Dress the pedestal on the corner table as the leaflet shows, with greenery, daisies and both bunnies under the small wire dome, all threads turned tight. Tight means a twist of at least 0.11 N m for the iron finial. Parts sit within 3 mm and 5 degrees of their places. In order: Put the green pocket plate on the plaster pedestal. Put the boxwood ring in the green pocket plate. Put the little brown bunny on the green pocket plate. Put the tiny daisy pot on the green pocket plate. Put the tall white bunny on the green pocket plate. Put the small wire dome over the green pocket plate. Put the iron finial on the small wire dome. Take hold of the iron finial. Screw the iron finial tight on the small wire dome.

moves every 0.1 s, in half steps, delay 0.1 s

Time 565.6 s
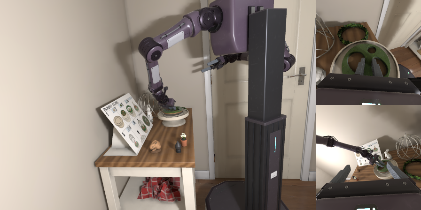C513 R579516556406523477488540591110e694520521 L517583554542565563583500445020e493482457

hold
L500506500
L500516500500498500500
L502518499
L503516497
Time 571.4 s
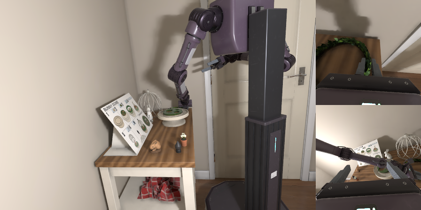C513 R579516556406523477487540591110e694520521 L549603612513566574599500483018e525517497

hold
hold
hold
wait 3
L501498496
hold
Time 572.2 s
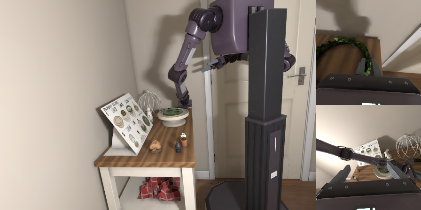C513 R579516556406523477487540591110e694520521 L549603612513566574599500483018e525517497

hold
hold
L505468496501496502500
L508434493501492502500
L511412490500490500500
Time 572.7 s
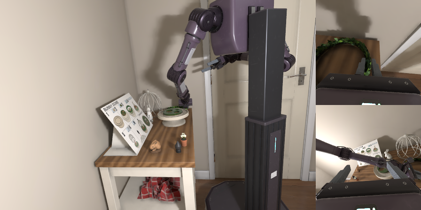C513 R579516556406523477487540591110e694520521 L549598612511566575599500485018e524517495

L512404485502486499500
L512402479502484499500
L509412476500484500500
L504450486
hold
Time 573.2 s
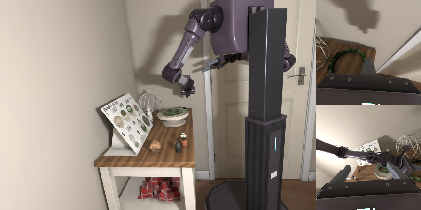C513 R579516556406523477487540591110e694520521 L552574607501565576600500498000e516514485

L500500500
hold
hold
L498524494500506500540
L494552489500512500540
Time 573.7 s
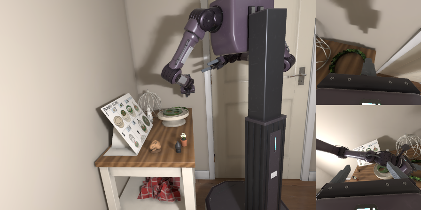C513 R579516556406523477487540591110e694520521 L552574607502565576600500498000e516514485

L491568491500516500540
L489574493500516500540
L494564500500514500540
L499544504500510500535
L503522501500506500500
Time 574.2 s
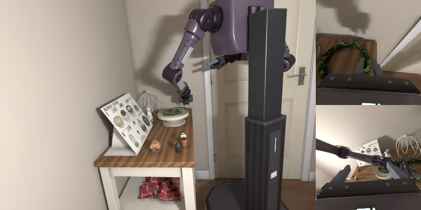C513 R579516556406523477488540591110e694520521 L549593606512566575599500484032e518515488

hold
hold
hold
L500520513
L502542525500500500460
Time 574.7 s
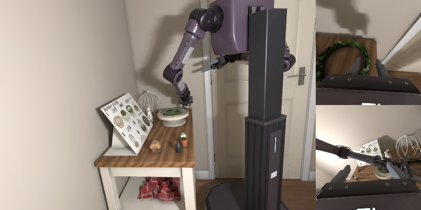C513 R579516556406523477487540591110e694520521 L549595606513566574598500483045e518515489

L504538524500500500460
L504526518500500500460
L504512507
hold
L501498496500500500469
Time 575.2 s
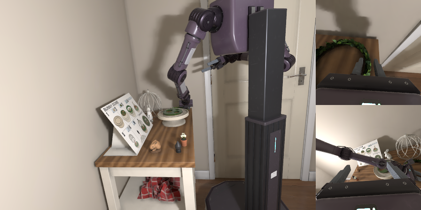C513 R579516556406523477487540591110e694520521 L550603612513566574598500482024e525517497

hold
hold
hold
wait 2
L499468496500496500500
L499436496500492500500
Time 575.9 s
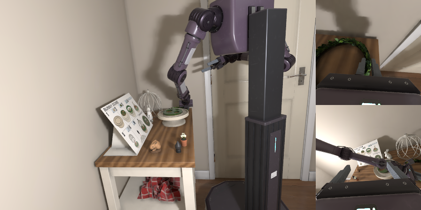C513 R579516556406523477487540591110e694520521 L550603612513566574598500482017e525517497

L496414493500488500500e472492465
L494404489501486502500e473492463
L494402483503484501500
L492404475502484499500
L489408466500484500500
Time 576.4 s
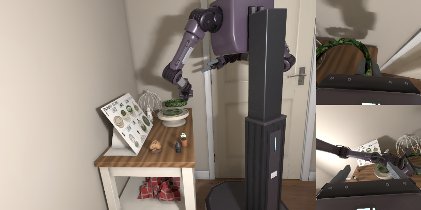C513 R579516556406523477487540591110e694520521 L549580609504566575600500494017e517514487

L487414454500484500500
L483430436500482500500
L480450420500482500500
L477478411501482502500
L475504405501484502500e482470434
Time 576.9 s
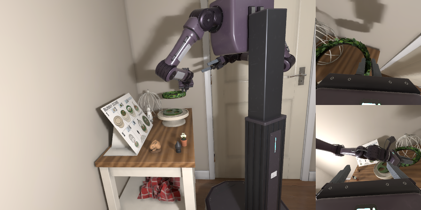C513 R579516556406523477487540591110e694520521 L545559594492566575599500511017e508508473

L475526407500484500500
L477542413500482500500
L481554422501482502500
L481562430501482502500
L487558449501486502500
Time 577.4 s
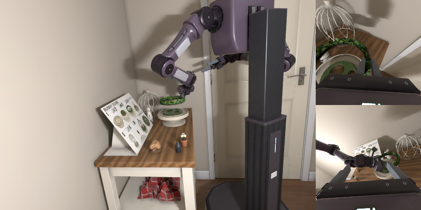C513 R579516556406523477487540591110e694520521 L538567570480566573596500527017e505502459

L494548468501490502500
L497526486
hold
hold
hold
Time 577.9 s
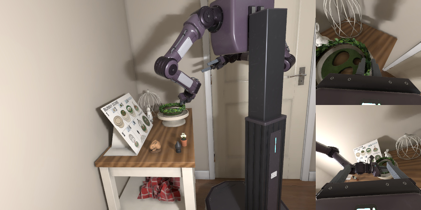C513 R579516556406523477488540591110e694520521 L536578562474565571594500534017e509504456

L501498497
L501500497
L503508497
L504518499
L504522499
L502522499
L501522497
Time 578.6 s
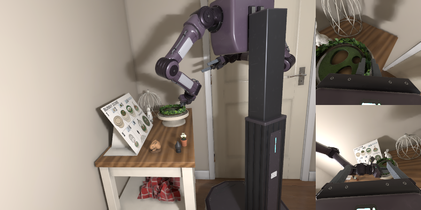C513 R579516556406523477488540591110e694520521 L536581562474565571594500534017e510505457

L501520497
L502512499
hold
hold
hold
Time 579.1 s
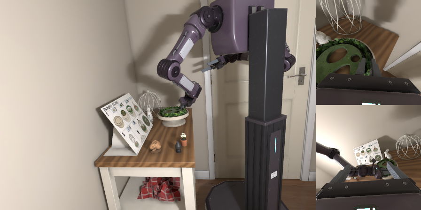C513 R579516556406523477487540591110e694520521 L536585562474565571594500534017e511507458

L501502497498500501516
hold
hold
hold
hold
hold
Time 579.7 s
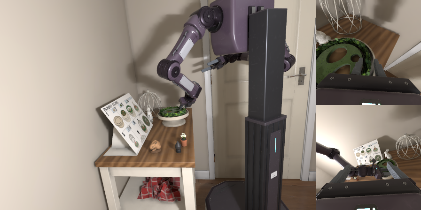C513 R579516556406523477487540591110e694520521 L536585562474566571594501534033e511507458

L504490492
L508472480
L511456471
L512446466
L512450466
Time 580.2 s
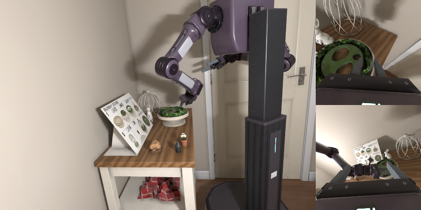C513 R579516556406523477487540591110e694520521 L537578558474566571594500534033e509504455

L511460475
L508474485
hold
L502496499
hold
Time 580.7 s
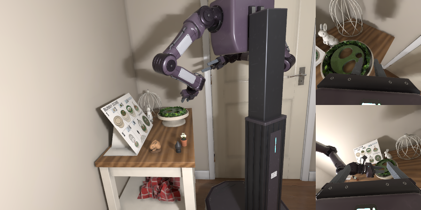C513 R579516556406523477487540591110e694520521 L539571553474566571594501534033e507500452

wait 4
L502500499
hold
hold
L491502478500488500532
L477506457502476499500
L468508443502470499500
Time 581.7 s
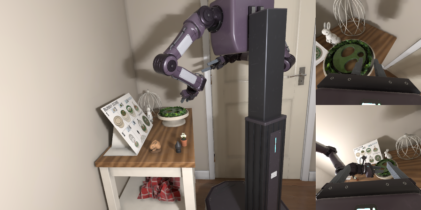C513 R579516556406523477488540591110e694520521 L537571550470566569592500540033e508501451

L464510436500468500500
L463510432498466501500
L463508432500464500500
L463508434501464502500
L463508434501464502500e538512468
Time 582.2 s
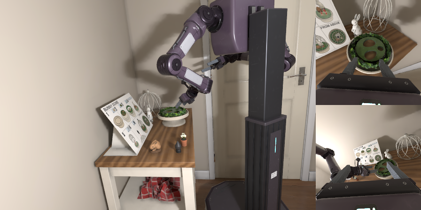C513 R579516556406523477487540591110e694520521 L527574532450566556574499567065e512501445

L465508432500464500500e548506455
L466508429498464501500e551504456
L465508432498464501500e554504459
L465508432501464502500e554502459
L467508431501464502500e554498461
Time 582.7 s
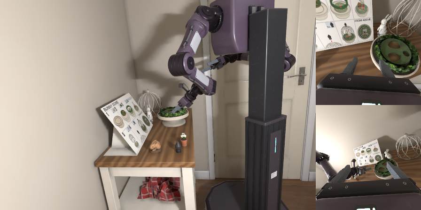C513 R579516556406523477487540591110e694520521 L517577514434566536548500588065e524502434

L467508431500464500500e558496464
L467508431500464500500e559496468
L467510431500464500500e562498471
L468510430500466500500e565496474
L468510430501466502500e567498480
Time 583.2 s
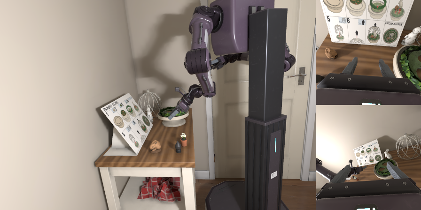C513 R579516556406523477487540591110e694520521 L507580495426566511515500599065e539501424

L469510432501464502500e568502488
L469510432498464501500e566504495
L469512432498466501500e544504500
L469514432500466500500e522506503
L467516433500464500500
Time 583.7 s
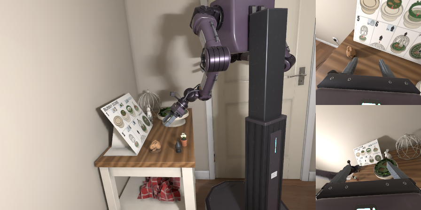C513 R579516556406523477487540591110e694520521 L497583476426565486481500598065e556501421

L468518435500464500500
L470520436500466500500
L472520440500466500500
L475518451500472500500
L482516466500480500500
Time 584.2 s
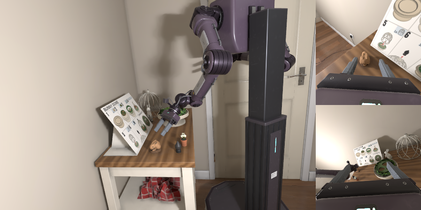C513 R579516556406523477488540591110e694521521 L488589459434565462450500587065e558504424

L492510482500488500500
hold
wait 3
L500498500
hold
L500498500
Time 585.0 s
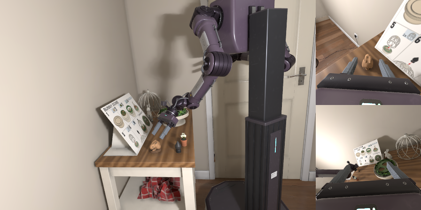C513 R579516556406523477487540591110e694521521 L487590455438565457444500583065e558506426

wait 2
L491518492500502500500
L480538485
L480542484
L482538485502502499460
L485528488502502499460
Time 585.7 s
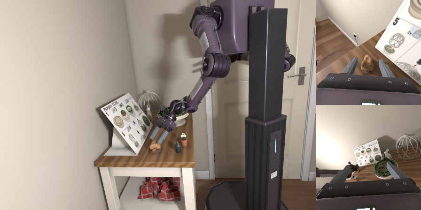C513 R579516556406523477488540591110e694521521 L483597453437565458445500583065e558508427

L491520492500500500460
L496510495500500500500
hold
L502498499500500500460
L502498499500500500460
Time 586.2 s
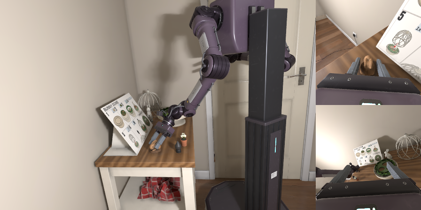C513 R579516556406523477488540591110e694521521 L480602451437566459445500584041e557509428

hold
hold
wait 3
L506474513500508500500
L509452528500518500500
L513452538500526500500
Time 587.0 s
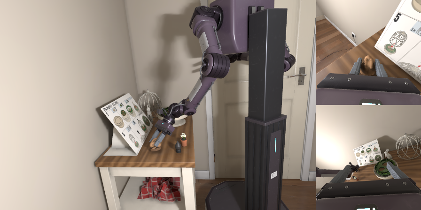C513 R579516556406523477488540591110e694521521 L481598453435566462449500586039e557508427

L515460546501534502500
L516464549501538502500
L517468551500538500500
L518470555500536500500
L521472556500536500500
